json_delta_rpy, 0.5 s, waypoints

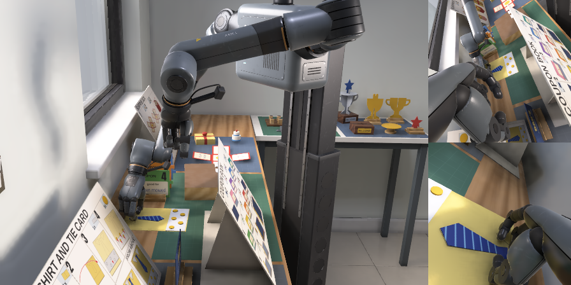R 502 -155 6, 1 0 -100, 79 62 0, 13, tips 17 27 108, 26 68 109, 6 44 74, -13 40 66. L 540 205 334, 7 19 -98, 37 91 21, 10, tips 17 -28 107, 26 -65 109, 6 -44 74, -13 -40 67. Base. Camera 1070 1074 717, -55 -77 -32, -82 58 1

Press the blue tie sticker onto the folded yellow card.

{"right": {"position": {"x": -32.0, "y": 6.6, "z": -2.3}, "rotation": {"roll": -2.3, "pitch": 2.8, "yaw": 0.0}, "grip": 0.11, "thumb": {"thumb_x": -0.2, "thumb_y": 0.4, "thumb_z": -0.6}, "index": {"index_x": -0.1, "index_y": -2.5, "index_z": 0.0}, "middle": {"middle_x": 0.0, "middle_y": 0.0, "middle_z": 0.4}, "ring": {"ring_x": -0.2, "ring_y": -0.1, "ring_z": -0.3}}, "left": {"position": {"x": -0.1, "y": 0.3, "z": 0.1}, "thumb": {"thumb_x": 0.8, "thumb_y": 0.4, "thumb_z": -0.4}, "index": {"index_x": 0.2, "index_y": -0.3, "index_z": 0.4}, "middle": {"middle_x": 0.0, "middle_y": -0.1, "middle_z": -0.1}, "ring": {"ring_x": 0.0, "ring_y": 0.0, "ring_z": 0.1}}, "base": {"forward": 0.1, "left": -0.1, "turn_left": 0.0}}
